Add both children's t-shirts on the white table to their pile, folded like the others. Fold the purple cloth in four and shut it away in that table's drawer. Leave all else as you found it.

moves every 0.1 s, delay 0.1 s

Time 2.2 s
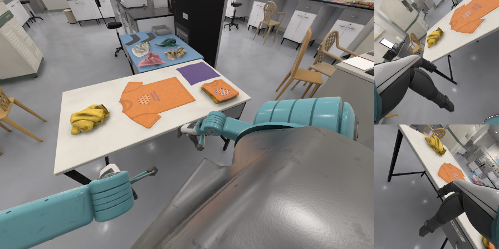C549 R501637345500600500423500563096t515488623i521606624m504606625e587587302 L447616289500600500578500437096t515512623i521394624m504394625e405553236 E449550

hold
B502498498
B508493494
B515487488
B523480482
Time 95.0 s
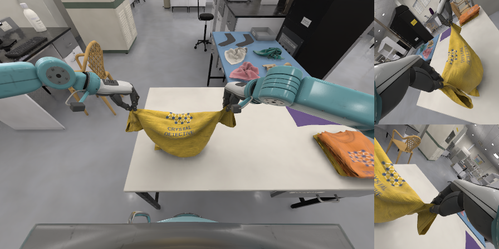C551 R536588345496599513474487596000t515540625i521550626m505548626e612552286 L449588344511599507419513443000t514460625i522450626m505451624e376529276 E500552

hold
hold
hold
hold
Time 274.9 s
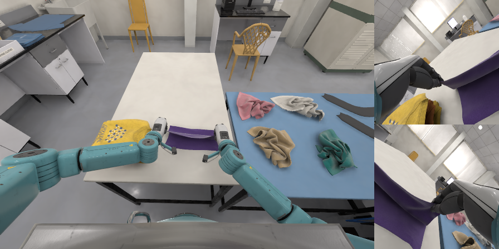C551 R535637348502587550504450587000t514542625i521550626m505551625e581606246 L472635355502588547497547412000t512454624i521452625m503451624e405582283 E500552

R503485521495500500500e504493527 L500488521496500501500
R504482529494500500500 L500487527495500501500
R505483534493500500500 L500487532495500500500e509483519
R505487535493500500500 L500490533495500500500
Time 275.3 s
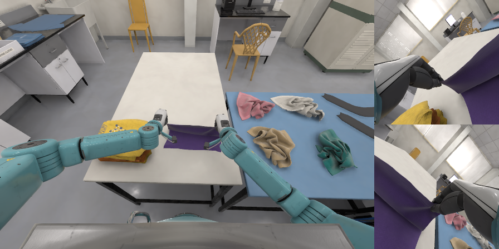C551 R536630357502590543504456590000t514542625i521550626m505551625e582604256 L472631364501591542496542409000t512453624i521452625m503451624e407578288 E500552

R504492536494500500500 L500495534495500500500
R504498537495500500500 L500499535496500500500
R504502538496500500500 L500503535497500501500
R504505538497500500500 L500506535497500501500
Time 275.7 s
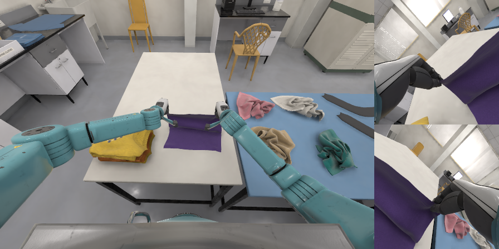C551 R538628372502593536504464593000t514543625i521550626m505551625e579598270 L472629378502593536496536407000t512453624i521452625m503451624e413573295 E500552

R504509536497500500500 L500510534497499500500
R504512534497500500500 L500512532497499500500
R503512527 L499512525
R502510519499500500500 L498510517
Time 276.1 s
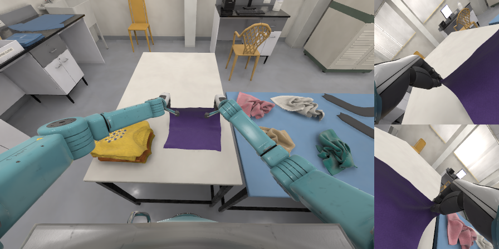C551 R539632387501595531504469595000t514543625i521550626m505551625e572592282 L473633392501595531497531405000t512453624i521452625m503451624e426571300 E500552

R502506510 L498506509
R502503503
hold
hold
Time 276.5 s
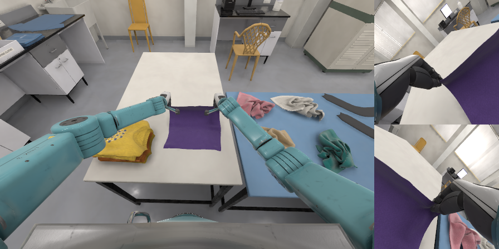C551 R539633391501595531504469595000t514543625i521550626m505551625e569589287 L473635395501595531497531405000t512453624i521452625m503451624e432571301 E500552

hold
R501499494501500499500 L498498493e489498500
R500497488502500499500 L498495486501500501500e479498498
R500495479504500499500e514513482 L497492477503500501500
R499495473505500500500e517516476 L497492469505500500500
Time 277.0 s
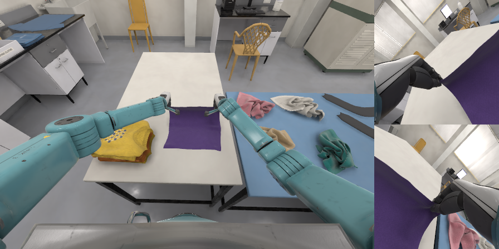C551 R539633388501595532503468595000t514543625i521550626m505551625e570590284 L473633393501595532496532405000t512453624i521452625m503451624e428570300 E500552

R499497469506501500500e515517472 L497493465506500500500
R499500468506501499500 L497497464506500500500
R499504467506500499500 L498502465506500500500
R500509468506500500500 L498508465506500500500
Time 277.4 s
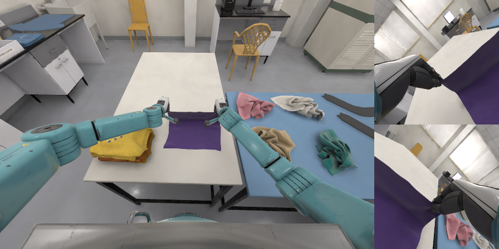C551 R538631377502592540504460592000t514543625i521550626m505551625e576597274 L472630380501592539496539408000t512453624i521452625m503451624e416573295 E500552

R499514470506500500500 L497514467506500500500
R499518471506500499500 L497519469506500500500e491516483
R499520472506500499500 L498521471505500500500
R500521473505500500500 L498521472505500500500
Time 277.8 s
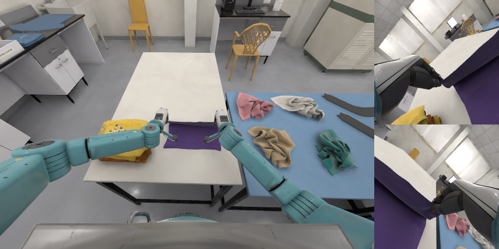C551 R538637363503587548503452587000t514542625i521550626m505551625e578605256 L472636365502588548496548412000t512453624i521452625m503451624e409581286 E500552

R500520474505500500500 L498520471505500500500
R499520474505500500500 L498521471505500500500
R499520474505500500500e497505473 L498521472505500500500e499513484
R500521475504500500500 L498521473505500500500e500512486
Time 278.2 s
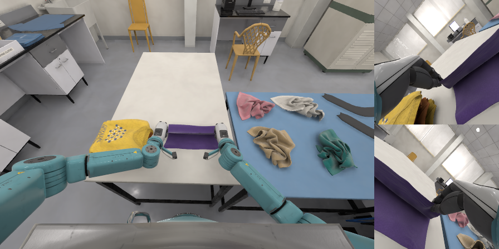C551 R537645352502584555504445584000t514542625i521550626m505551625e576608244 L471645353502584554496554416000t512453624i521452625m503451624e408588278 E500552

R500518480504500499500 L499517478504500500500
R500513486 L499513484
R500507493 L498507492501499500500
hold
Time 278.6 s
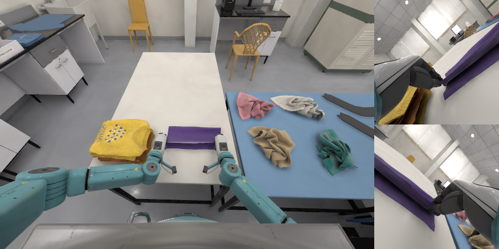C551 R537651345503581558503441581000t514542625i521550625m505551625e575608238 L471650345502581558496558419000t512453624i521452625m503451624e408591275 E500552

L499500501500500500500
L500500501
hold
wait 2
R500499504502500500500 L501500505501500499500
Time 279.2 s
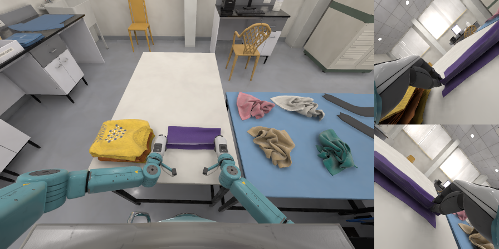C551 R537652344503581558503442581000t514542625i521550625m505551625e575608238 L471651344502581558496558419000t512453624i521452625m503451624e409591274 E500552

R500499506503500501500 L502501508502500499500
R500499506 L502500507
hold
hold
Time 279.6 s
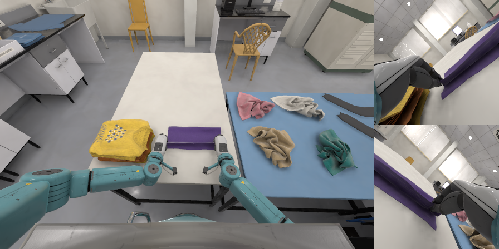C551 R537651346502580561504439580000t514542625i521550625m505551625e574609238 L471651346503580560497560420000t512453624i521452625m503451624e410592275 E500552

hold
hold
hold
L500500501
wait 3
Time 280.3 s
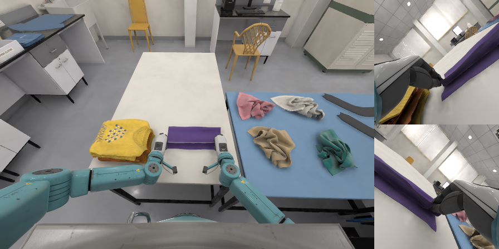C551 R537651346502580560504439580000t514542625i521550625m505551625e574609239 L472651347503580560497560420000t512453624i521452625m503451624e410592275 E500552

Rt505532484i497479490m500490495 Lt507472485i497519490m502508495
Rt503515493i499493496m500500498 Lt505490494i499503498m502499498
Rt502494499i500511501m500511500 Lt504511501i501489501m501489501
Rt501487499i499516501m501513500 Lt504517501i500483501m500487501
Rt502485500i499518500m500514501 Lt504522502i501481501m500490501
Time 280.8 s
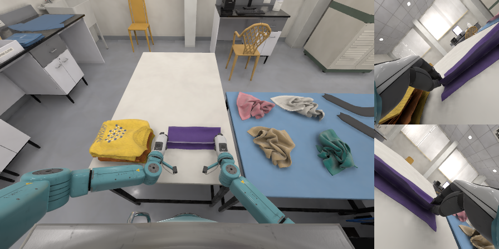C551 R537651346502580560504439580000t514540624i521553626m504556625e574609239 L472651347503580560497560420000t512456623i522448625m504444625e410592275 E500552

Rt501488500i500511498m500507500 Li499488500m501493501
Rt500496500i500503499m500503500 Lt500505500i499496500m501496500
Li499500500
hold
Lt500499500i500501500
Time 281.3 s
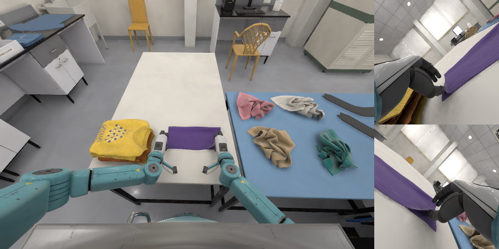C551 R537651346502580561504439580023t515528624i521566625m504566625e574609239 L472651347503580560497560420023t515472624i521434625m504434625e410592275 E500552

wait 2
R500500493 L500500495
R500500486 L499499489
R500499477 L497499480501499500500
R501497472499499499500 L496498476
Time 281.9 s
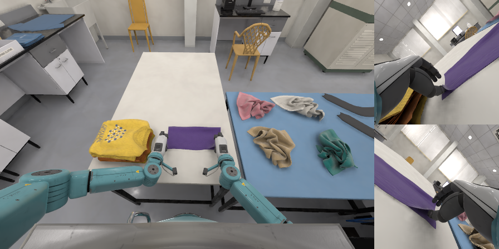C551 R537651343502580560504440580023t515528624i521566625m504566625e575609236 L471651345503580560497560420022t515472624i521434625m504434625e409592274 E500552

R506494474496495499500 L497495478498500500500e489497494
R510490481493491499500 L496491482494500500500
R515485487491488499500 L496485487493500501500
R518482489491488500500 L496482490493500501500
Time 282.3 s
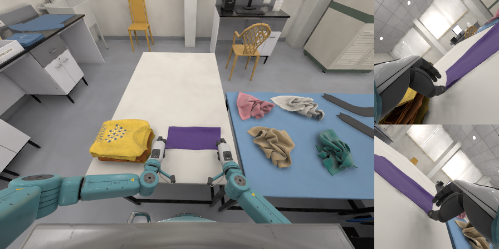C551 R539649333499583556498444583023t515528624i521566625m504566625e583606229 L470649336502582557497557418022t515472624i521434625m504434625e405591271 E500552

R517482493493491500500 L497483494495500500500
R513487496495494500500 L498487496497500500500
R507493499 L499493498
R502498500499499500500 L499497500499500500500
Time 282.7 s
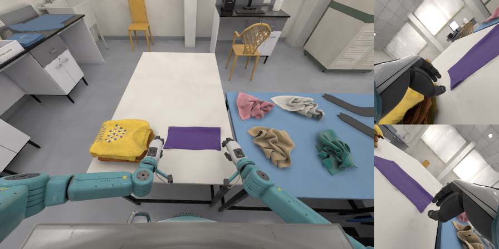C551 R545642329492588546485453587023t515528624i521566625m504566625e602597233 L468642332502586551497551414022t515472624i521434625m504434625e399588271 E500552

hold
R500500501
hold
R500499503500498500500t500493500i500506500m500506500 L501500501500502501500t500506500i500494500m500494500
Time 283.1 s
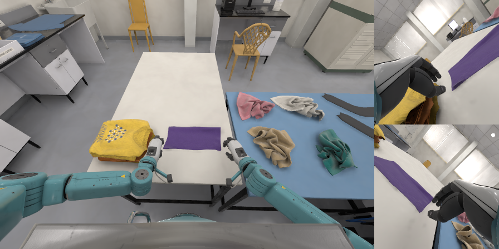C551 R546642329492588546485453587023t515528624i521566625m504566625e602597233 L468642332502586550497550414022t515472624i521434625m504434625e399588271 E500552

R498498508500496499500t500488500i500512500m500512500 L503499502499505501500t500511500i500489500m500489500
R496497514499492497500t500484500i500516500m500516500 L506498504498508502500t500516500i500484500m500484500
R494496519498488496500m500511500 L510497505498512504500
R494495523498486495500 L511496507497515505500e495485513
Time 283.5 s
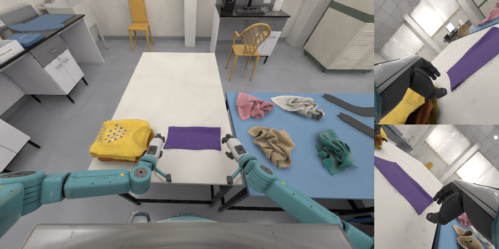C551 R545641332491589545479454586044t515518624i521576625m504576625e604596238 L470641333503587549490549413042t515482624i521424626m504424625e398586272 E500552

R493495523498486495500 L511496507497516504500m500498500e495483515
R492496522497486496500 L511497507497516504500
R491497521497486496500 L512498507497516504500
R491497521498486495500 L513498507496516504500
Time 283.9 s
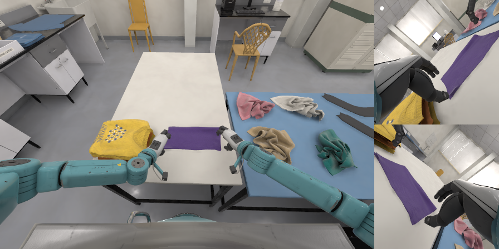C551 R541639341489591540459459581056t515511624i521582625m504582625e608589253 L474640336508589544468544416056t515489624i521418625m504418625e397580277 E500552

R490497520498485495500 L513498507496516505500
R489497519497485495500 L513498507497516505500
R489498518497486496500 L513499508497516504500
R488499517498486496500 L513500507496516504500
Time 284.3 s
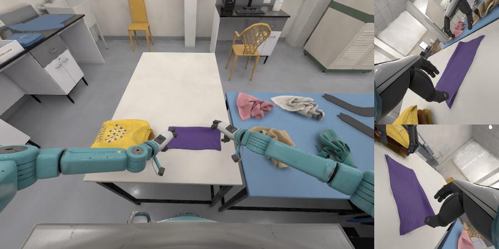C551 R537638350488593535440465572056t515511624i521582625m504582625e609580270 L480640338511592538447537424056t515489624i521418625m504418625e397575283 E500552

R487499516498485496500 L513499507496516504500
R486499514498486495500 L514499507497515505500
R487499513498487495500 L513500508498515505500
R486500512498487495500 L514500507499516505500
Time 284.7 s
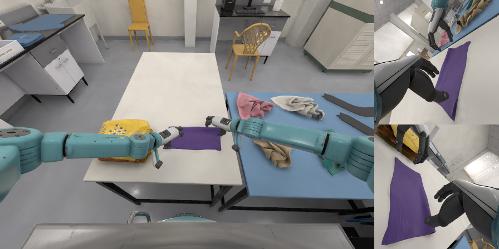C551 R532638356487595530424471558056t515511624i521582625m504582625e605567286 L486640341513594530428530437056t515489624i521418625m504418625e401567291 E500552

R486501513500487495500 L514501507499516505500
R486502512500487494500 L515503507500515506500
R485503510500488494500 L515504507501515506500
R485504511501488494500 L515504506501516506500
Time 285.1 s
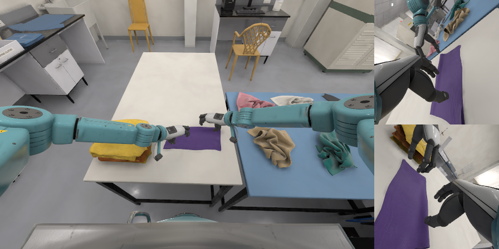C551 R526639361489596527412478543056t515511624i521582625m504582625e591551301 L492640344512596527414523455056t515489624i521418625m504418625e409560299 E500552

R483506509501488494500e457491515 L515505506500516506500
R482505509501488494500e460498510 L515506507500515506500
R481506508500487494500e465506505 L516507507500515506500
R479507507500487494500e468513502 L516508507501515506500
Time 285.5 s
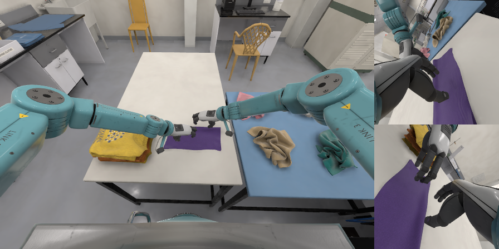C551 R519640366492596527405485526056t515511624i521582625m504582625e573545308 L498643347509596525404516476056t515489624i521418625m504418625e422553306 E500552

R479509506501488494500e470518500 L516509507501515506500
R481508506501490495500e474519497 L515508506501514505500
R486506504500492496500e479517496 L512505504500511504500
R491503502500495498500 L507504502500507503500
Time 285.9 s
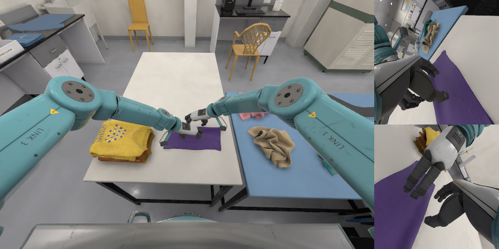C551 R510643369495596526401492509056t515511624i521582625m504582625e560552308 L505646350507597525400508497056t515489624i521418625m504418625e437550309 E500552

hold
R499501500
L500500500
hold
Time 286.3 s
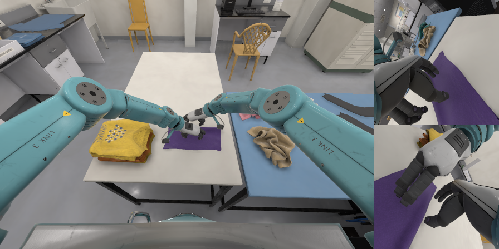C551 R508644369496596526400494504056t515511624i521582625m504582625e557555308 L506647350506597524400505504056t515489624i521418625m504418625e442551309 E500552

R500500500
R500504499500499499500 L500503500e498506499
R500509498 L500507499e499510498
R499516497500500499500 L500512498500500501500e501513497
